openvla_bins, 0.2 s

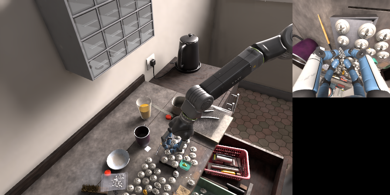R 102 202 802, -33 79 52, 24 60 -76, 24, tips 0 -20 147, 20 0 146, 0 20 146, -20 0 146. Camera 1515, -10 -74 -66

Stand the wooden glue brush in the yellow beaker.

128 128 128 127 132 127 42 128 128 128 128 128 128 128 128 128 128 128 128
